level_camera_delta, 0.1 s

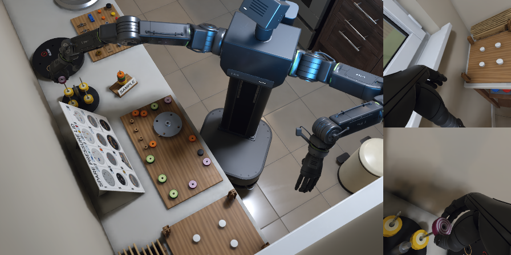R -553 1356 958, 0 100 -1, -97 0 -26, 28, tips 13 19 105, 20 60 105, 5 60 105, -8 35 48, -18 34 44. L 405 1199 449, 0 100 0, 33 0 94, 81, tips 13 10 103, 18 -89 104, 3 -90 105, -11 -90 102, -24 -88 86. Base. Camera 1515, 2 88 47, 100 -2 0

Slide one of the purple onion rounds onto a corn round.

R500504501500500500485t501511498i499495499m500495498r500500500l500500500 L500500500500500500500 B500500500
